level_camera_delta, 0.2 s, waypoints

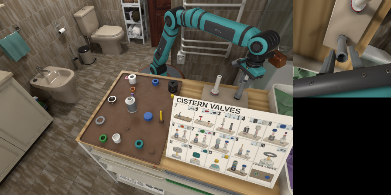R 431 604 587, 0 100 0, -25 0 97, 34. Base. Camera 737, -8 74 66, 99 11 0

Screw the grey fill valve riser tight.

R500500500501430499500 B500500500
